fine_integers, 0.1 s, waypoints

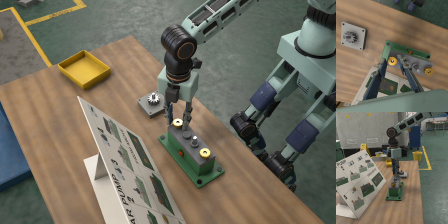R 630 71 104, 0 0 -100, -64 76 0, 38. Camera 926 619 840, -29 -60 -75, -89 45 -1
63026,7105,10433,10762,-29493,21,3784

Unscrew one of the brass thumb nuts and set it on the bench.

63033,7130,10401,9946,-29782,34,0
